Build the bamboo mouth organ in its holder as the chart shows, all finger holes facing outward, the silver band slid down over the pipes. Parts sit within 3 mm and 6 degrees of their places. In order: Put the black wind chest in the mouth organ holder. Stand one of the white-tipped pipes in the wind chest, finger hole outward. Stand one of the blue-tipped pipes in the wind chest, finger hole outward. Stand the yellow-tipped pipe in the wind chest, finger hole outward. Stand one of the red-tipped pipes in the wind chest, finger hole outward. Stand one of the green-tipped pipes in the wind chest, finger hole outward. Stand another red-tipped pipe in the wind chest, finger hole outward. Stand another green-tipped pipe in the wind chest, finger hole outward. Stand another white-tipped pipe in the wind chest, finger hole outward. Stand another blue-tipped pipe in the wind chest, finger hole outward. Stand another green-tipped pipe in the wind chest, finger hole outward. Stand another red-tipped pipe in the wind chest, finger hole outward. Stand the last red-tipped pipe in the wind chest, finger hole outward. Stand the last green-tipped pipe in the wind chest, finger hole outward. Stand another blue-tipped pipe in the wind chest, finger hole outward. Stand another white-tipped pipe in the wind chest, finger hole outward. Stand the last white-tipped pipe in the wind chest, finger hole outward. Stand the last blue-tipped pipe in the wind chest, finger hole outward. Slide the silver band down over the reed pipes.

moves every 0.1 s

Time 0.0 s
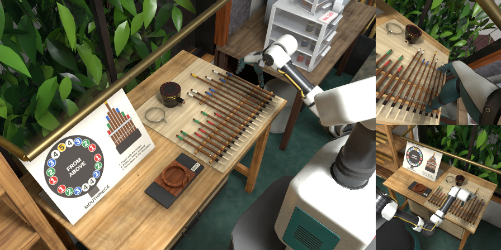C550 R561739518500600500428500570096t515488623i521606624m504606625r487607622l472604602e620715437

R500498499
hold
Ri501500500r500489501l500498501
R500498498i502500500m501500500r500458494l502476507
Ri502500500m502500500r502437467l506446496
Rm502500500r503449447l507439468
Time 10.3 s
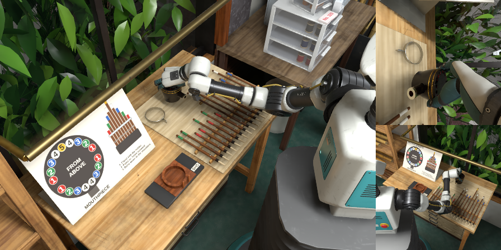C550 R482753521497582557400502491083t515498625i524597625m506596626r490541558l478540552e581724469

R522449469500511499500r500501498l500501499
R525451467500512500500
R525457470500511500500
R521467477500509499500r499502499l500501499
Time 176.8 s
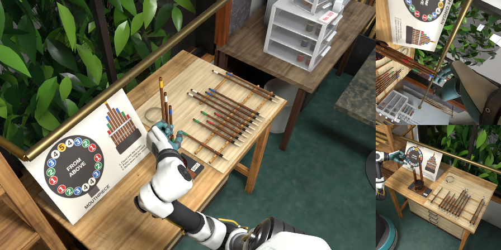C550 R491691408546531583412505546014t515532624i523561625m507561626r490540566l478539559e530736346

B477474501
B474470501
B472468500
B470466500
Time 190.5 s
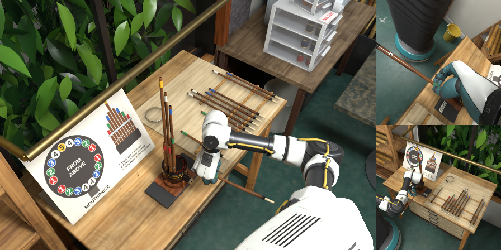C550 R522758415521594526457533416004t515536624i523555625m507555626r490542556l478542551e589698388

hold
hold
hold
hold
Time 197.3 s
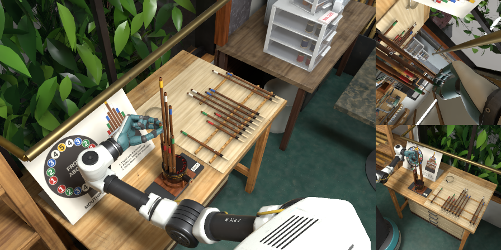C550 R477705422598496519481503598004t516536624i524555626m507555626r490543556l478542551e500716351

R500501498
hold
hold
hold
R500501498
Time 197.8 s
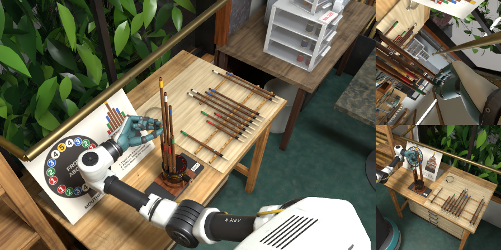C550 R477705422598496519481503598004t516536624i524555626m507555626r490543556l478542551e500716351

R500504498
R500505498
R501505499
R501506499
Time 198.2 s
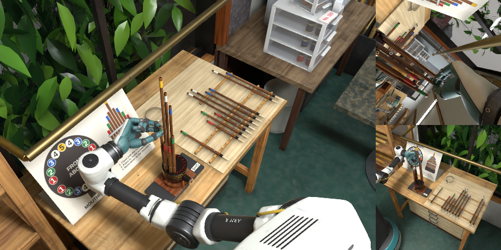C550 R477708422598496519481503598004t516536624i524555626m507555626r490543556l478542551e500717351

R501507499
R500507498
R500506498
hold
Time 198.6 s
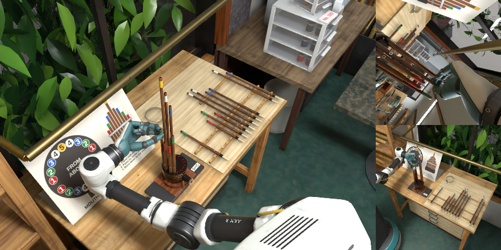C550 R477712422598496519481503598004t515536624i524555626m507555626r490543556l478542551e501717350

R501500499t502513496i499493497m499492495
hold
hold
Rt501510497i499495498m499495497
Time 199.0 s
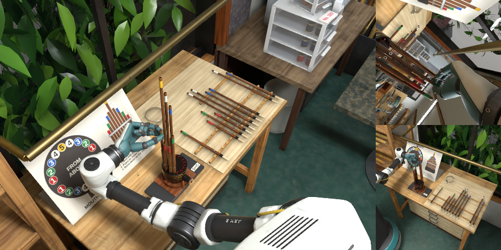C550 R477712422598496519481503598004t516535624i524555625m507554625r490543556l478542551e501717350

Rt500504499i499499500m500498500
Rt500499500i500501500m500501500
Rt500497500i500503500m500503500
Rt500496500i500504500m500504500
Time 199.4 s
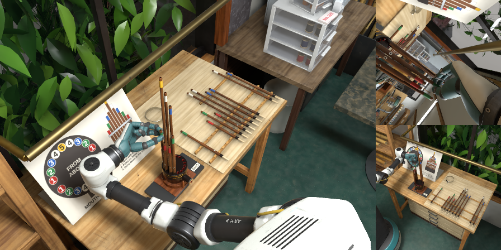C550 R477712422598496519481503598008t516533625i524556625m507556625r490543556l478542551e501717351

hold
Rt500500499i500503500m500504500r500499502l500499502
Rt500501500i500502500r500499504l500499503
Rl501498506
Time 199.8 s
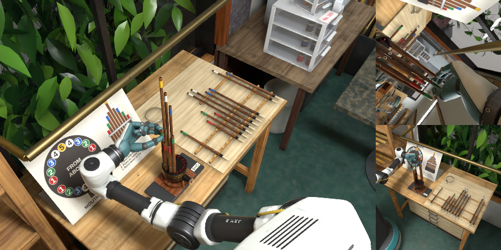C550 R477712422598496519481503598014t516532624i524560625m507561625r490542558l478541553e501717351

Rt499501500r500499506l501499503
hold
Rr500499505l500500502
Rr500500502
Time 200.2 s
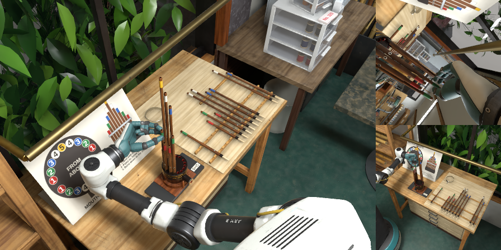C550 R477712422598496519481503598013t515533624i524561626m507561625r490541564l478540556e501717351

Rr500500502
Rl500500501
R501498498500499500500
R502498498501498502500l501500501
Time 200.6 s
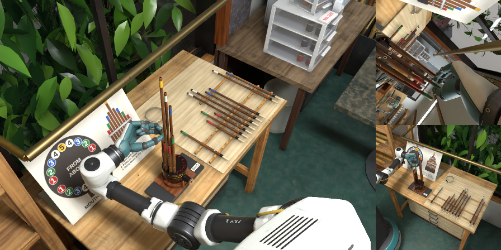C550 R477712422598497520480503598013t515533624i524561626m507561625r490541566l478540558e501717350

R504498497502497504500
R504497497502497504500
Rl500499501
hold
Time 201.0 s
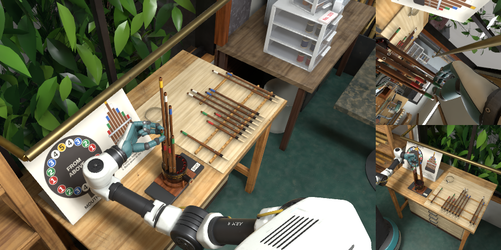C550 R478712422597500523477500597013t515533624i524561626m507561625r490540566l479539559e503720349

hold
Rt500504500i500494500m500495500
hold
Rt500504500i500494500m500495500
Rt500499500i499498499m500494499
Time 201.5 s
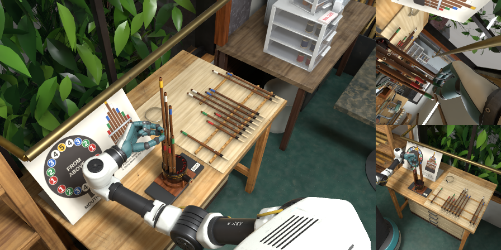C550 R478712422597500523477501597007t515535625i524557626m507557626r490540566l478539559e503720349

Rt500501499i499497499m500499499
Rt500503499r500500499l501500499
Rr500500498
Rl501500498
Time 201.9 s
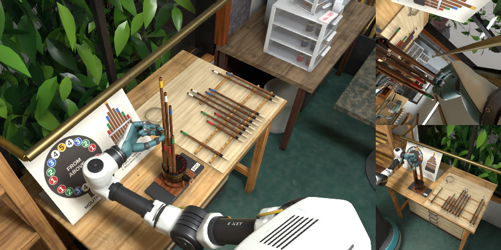C550 R478712422597500523477501597007t515534624i524556626m507556625r490540565l479539559e503720349

hold
hold
R500499499500503500500
R500498500500505500500
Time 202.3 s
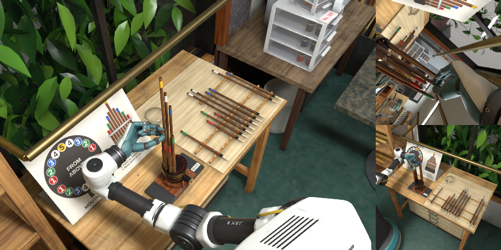C550 R478712422598500521479501598007t515535624i524556626m507556625r490540564l479539558e502719349

R500498500500506500500
R500498499501505500500
hold
hold
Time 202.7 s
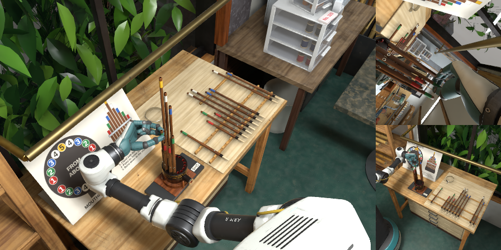C550 R478712422599500515485500599007t515535624i524556626m507556625r490540564l479539558e500716351

hold
R501498499t500502500i500499500
Rt499500500i500499500
Rt500498500i500502500m500502500
Rt500496500i500504500m500504500
hold
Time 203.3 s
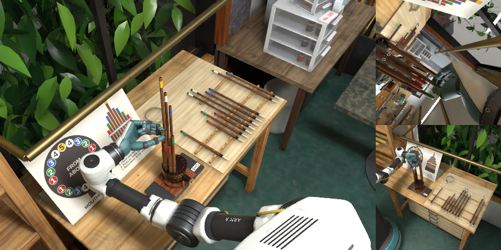C550 R478712422599500516484500599010t514533625i524558626m507558625r490540564l479539558e500716352

Rt500499500i500504500r500500501l500500501
Rm500501500
Rt501502499l500500502
Rt501501500r500500501
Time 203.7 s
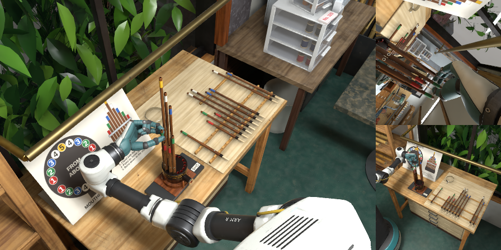C550 R478712422599500516484500599014t515532624i524561626m507561625r490540565l479539559e500716352

hold
hold
R489498497
R479496494499500501500
R481485490499501505500
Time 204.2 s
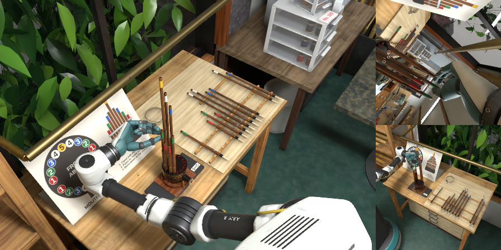C550 R474712421599500515485500599014t515532625i524561626m507561625r490540566l479539560e497712352

R491475488498501509500
R502468486497499511500
R511468484496498512500
R518470483495497512500
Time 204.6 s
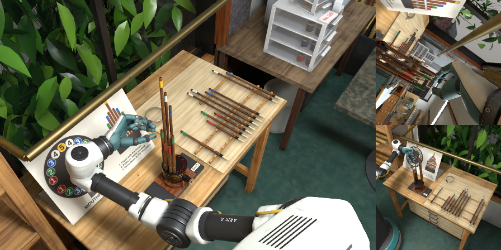C550 R473701416597516516484502599014t515532625i524561626m507561625r490540566l479539560e495712349

R522471483495495511500
R524473483496493510500
R527473484496492511500
R531472488497491511500
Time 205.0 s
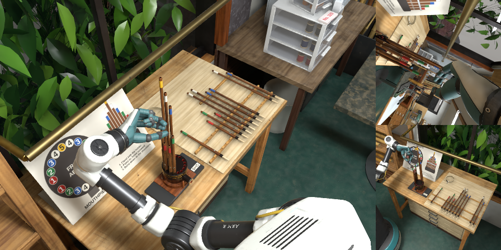C550 R481692411593531522475506597014t515532625i524561626m507561625r490540566l479539560e498717344

R536471491498489511500
R539472493498487511500
R540472494499486511500
R539474493501487510500
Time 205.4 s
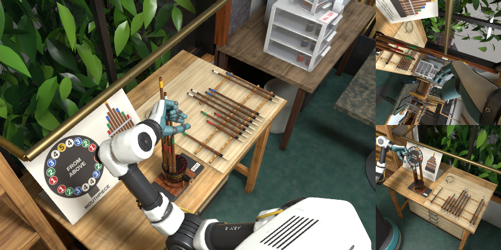C550 R498680408579548538455503589014t515532625i524561626m507561625r490540566l479539560e500720344

R535476492502488509500
R527481493502490506500
R517488495502493504500
R508494497501496502500
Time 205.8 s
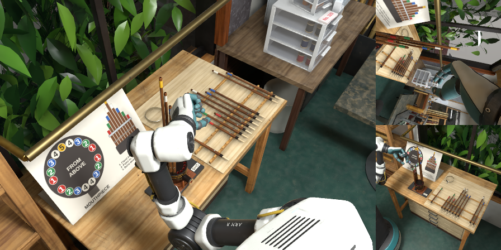C550 R509673407567555551442495581014t515532625i524561626m507561625r490540566l479539560e501719348

hold
hold
hold
hold
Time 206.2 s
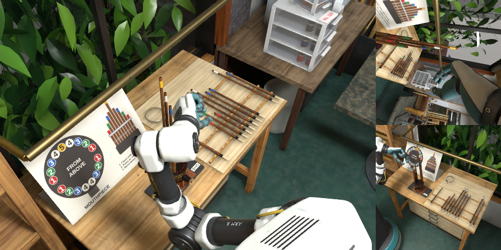C550 R510673407566555552441495581014t515532625i524561626m507561625r490540566l479539560e501719348

B500497500
B500492501
B499486503
B499481503
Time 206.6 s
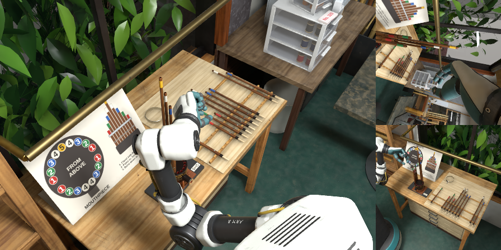C550 R511673409566555552441495580014t515532625i524561626m507561625r490540566l479539560e503719351

B499475504
B499470505
B499465506
B499461506
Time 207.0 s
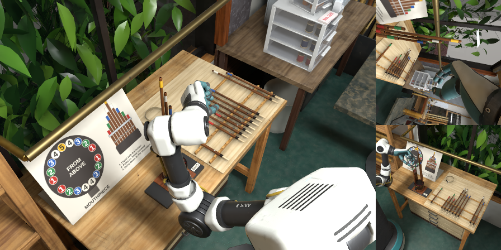C550 R516673419565555553440495580014t515532625i524561626m507561625r490540566l479539560e509719361

B499457507
B498453507
B498450508
B498447509
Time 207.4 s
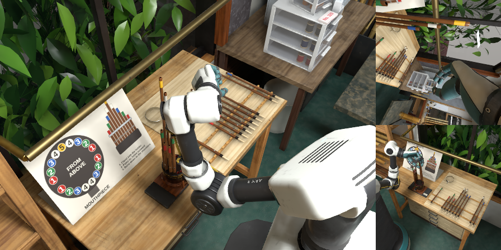C550 R523673436564555554438495578014t515532625i524561626m507561625r490540566l479539560e517719378

B498446509
B498444509
B498443509
B498443509
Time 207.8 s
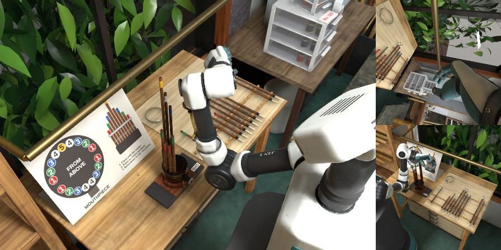C550 R532673456562555556436495577014t515532625i524561626m507561625r490540566l479539560e527719397

B499443509
B499444509
B498445509
B498447508
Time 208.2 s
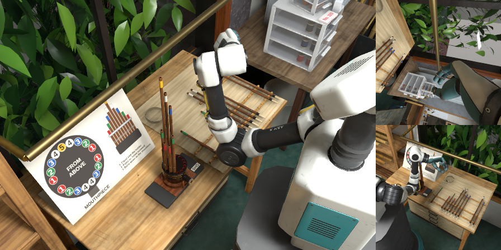C550 R538673474561555557434495575014t515532625i524561626m507561625r490540566l479539560e536719418

B498450508
B498454507
B499457507
B499462506
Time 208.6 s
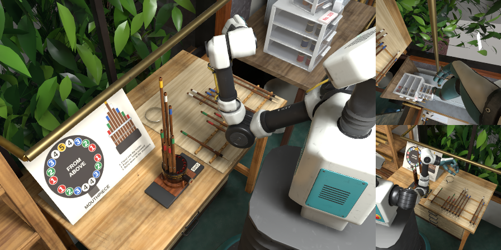C550 R546673495559555559432495573014t515532625i524561626m507561625r490540566l479539560e544719435

B499466506
B499471505
B499476504
B499482503
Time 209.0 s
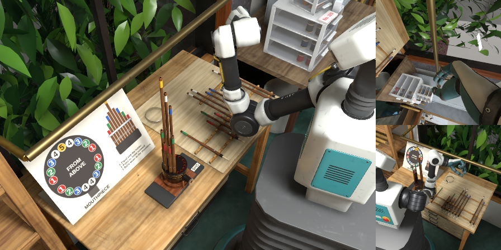C550 R549673506558555560431495572014t515532625i524561626m507561625r490540566l479539560e548719445

B499487502
B500493501
hold
hold
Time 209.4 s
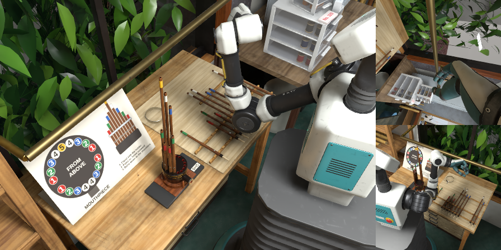C550 R550673509558555560431495572014t515532625i524561626m507561625r490540566l479539560e549719449

hold
hold
hold
R492505506499496499500t500503499i500497499
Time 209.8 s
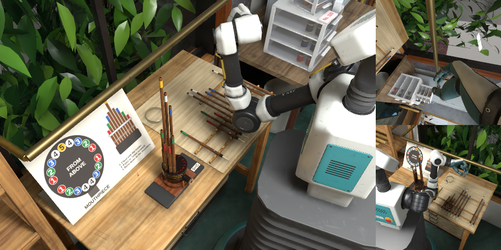C550 R550673508558555560431495572014t515532625i524561626m507561625r490540566l479539560e550719449

R482511512497491497500r500500499l500500499
R473519518495486496500r500500499
R468525521493482495500
R468531521492481495500r500500499l501500499
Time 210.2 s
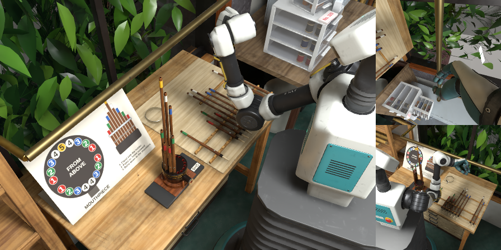C550 R539681516550556566419504558010t515535624i524559625m507561625r490540565l478539559e555722455

R470535518490480495500
R474538513489480495500r500500499
R478539508489480495500
R482539504488481495500
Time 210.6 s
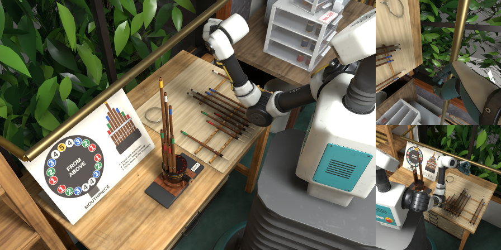C550 R527698523536563569407518532010t515535624i524559625m507561625r490540564l479539558e565726462

R484538502487481495500l500501499
R485537501486481495500
R485536501486481495500
R486534501486482496500r500500499
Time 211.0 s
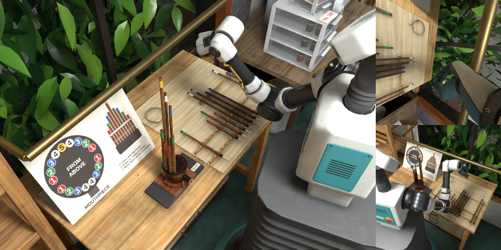C550 R520715524524573564405530502010t515535624i524559625m507561625r490540564l479540557e576728470

R487533502485483497500
R489531503484483497500
R491529503484483498500
R494528502484483499500
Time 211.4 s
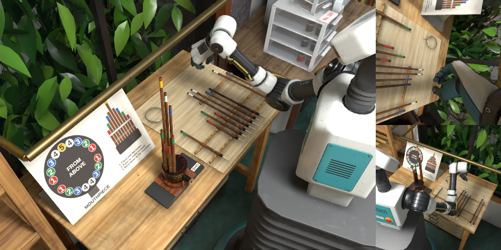C550 R515728525516584553409533475010t515535624i524559625m507561625r490540563l479540557e584724480

R497527502483484500500
R500526501482484501500
R503525500482485502500
R506525499482485503500
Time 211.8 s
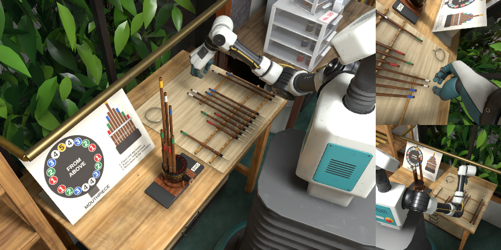C550 R514741525505595530419522445010t515535624i524559625m507561625r490540563l479540557e591719488

R508525498482486504500
R510525496482487505500
R512527493482488506500
R511528490483489506500
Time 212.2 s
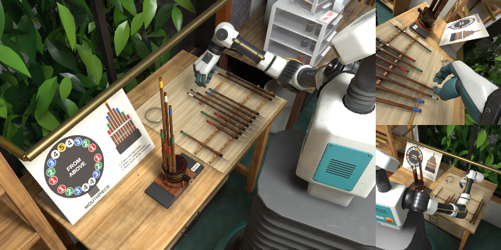C550 R518754523496600504431500427010t515535624i524559625m507561625r490540563l479540557e596716492

R509528489485490505500
R504524491491494503500
R501519494496498501500
R500512497
